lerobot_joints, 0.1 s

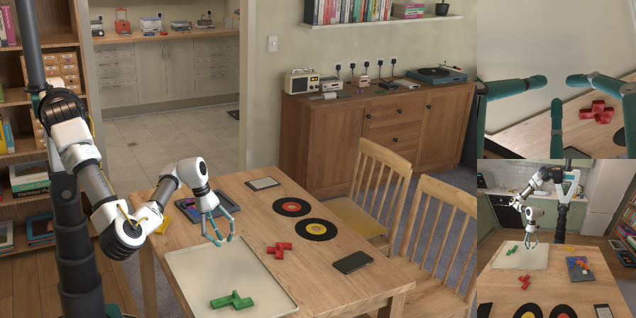R joints 12 51 -38 128 29 -92 23, 469 -300 868, 30 -11 -95, 85 47 21, 27, tips 0 -20 199, 17 10 199, -17 10 200. Torso joints 457. Base. Camera -83 -1588 1802, 39 82 -41, 90 -43 0
{"j1.pos": 11.8, "j2.pos": 51.4, "j3.pos": -38.0, "j4.pos": 128.0, "j5.pos": 29.3, "j6.pos": -91.7, "j7.pos": 23.3, "grip.pos": 16, "thumb_x.pos": 0.0, "thumb_y.pos": -20.2, "thumb_z.pos": 199.5, "index_x.pos": 17.4, "index_y.pos": 10.2, "index_z.pos": 199.5, "middle_x.pos": -17.2, "middle_y.pos": 10.3, "middle_z.pos": 199.6, "t1.pos": 456.7, "forward.pos": 0.0, "left.pos": 0.0, "turn_left.pos": 0.0}

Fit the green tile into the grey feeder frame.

{"j1.pos": 12.6, "j2.pos": 53.1, "j3.pos": -36.2, "j4.pos": 124.2, "j5.pos": 30.7, "j6.pos": -99.6, "j7.pos": 27.8, "grip.pos": 15, "thumb_x.pos": 0.0, "thumb_y.pos": -19.8, "thumb_z.pos": 199.5, "index_x.pos": 17.5, "index_y.pos": 10.2, "index_z.pos": 199.4, "middle_x.pos": -17.2, "middle_y.pos": 9.7, "middle_z.pos": 199.6, "t1.pos": 456.7, "forward.pos": 0.0, "left.pos": -0.2, "turn_left.pos": 0.0}
